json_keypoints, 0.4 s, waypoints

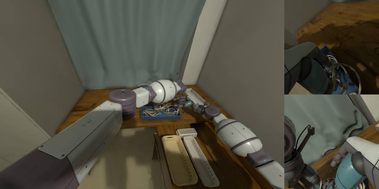R 782 -281 234, 19 94 -29, 98 -17 8, 29, tips 21 24 153, 22 92 155, 9 54 93. L 792 -160 171, 0 -4 -100, -12 -99 4, 10, tips 22 -42 152, 30 -73 153, 6 -72 153. Base. Head 0 36. Camera 173 0 750, 81 0 -58, 0 -100 0
{"right": {"points": [759.9, -393.3, 268.9, 758.2, -276.6, 231.7, 806.1, -284.9, 235.7], "thumb": [21.2, 23.8, 153.1], "index": [21.6, 91.9, 154.8], "middle": [8.8, 54.0, 92.5]}, "left": {"points": [791.4, -154.9, 290.5, 789.8, -175.0, 171.2, 793.2, -144.9, 170.0], "thumb": [22.0, -41.7, 151.8], "index": [29.5, -72.6, 153.1], "middle": [6.2, -72.3, 153.0]}, "base": [0.0, 0.0, 0.000], "head": [0.002, 0.621]}

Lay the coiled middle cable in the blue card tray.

{"right": {"points": [759.9, -393.3, 268.9, 758.4, -276.7, 231.7, 806.0, -284.9, 235.7], "thumb": [21.2, 23.6, 153.1], "index": [21.5, 92.0, 154.8], "middle": [8.8, 53.3, 92.1]}, "left": {"points": [791.6, -154.9, 305.8, 788.2, -189.3, 187.2, 795.0, -130.6, 184.7], "thumb": [20.8, -26.4, 153.8], "index": [30.5, -85.0, 154.7], "middle": [5.2, -86.0, 155.9]}, "base": [0.0, 0.1, 0.000]}
